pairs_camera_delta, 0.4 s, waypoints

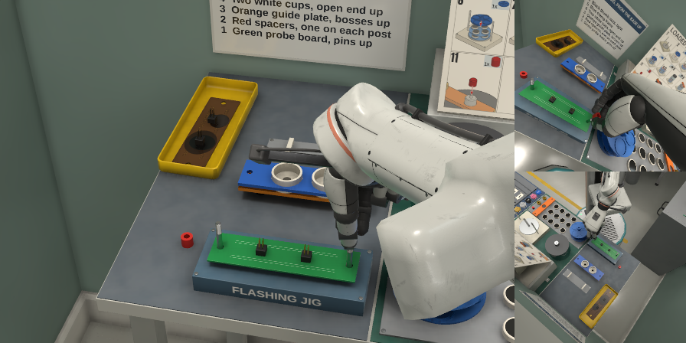R 124 74 1135, 3 77 64, 22 -63 75, 7, tips 22 51 177, 34 79 178, 9 79 178, -14 61 80, -31 59 72. Base. Camera 892, -3 -77 -63

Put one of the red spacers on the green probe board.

position x=+1 y=+5 z=+5 rotation rx=+0.0 ry=+0.0 rz=+0.0 grip=-7 thumb thumb_x=+0 thumb_y=+8 thumb_z=-2 index index_x=-1 index_y=-3 index_z=-1 middle middle_x=+0 middle_y=-4 middle_z=-2 ring ring_x=+0 ring_y=+0 ring_z=-1 little little_x=+1 little_y=+0 little_z=+0 | base forward=+0 left=+0 turn_left=+0.0
